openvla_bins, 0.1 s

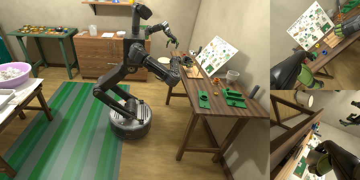R 512 -236 1344, 93 31 18, 4 -58 81, 41, tips 16 15 125, 21 72 126, 4 70 126, -12 69 121, -28 67 109. L 378 -446 1492, -3 80 60, -99 -10 8, 79, tips 15 1 124, 24 -94 125, 7 -94 125, -10 -40 66, -22 -39 59. Base. Camera 1476, 3 -80 -60

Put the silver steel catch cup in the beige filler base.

133 132 131 127 125 131 69 128 128 128 128 128 128 128 128 128 128 128 128 128 128 128 128 128 128 128 128 128 211 128 128 128 128 128 128 128 128 128 128 128 128 128 128 128 128 128 128
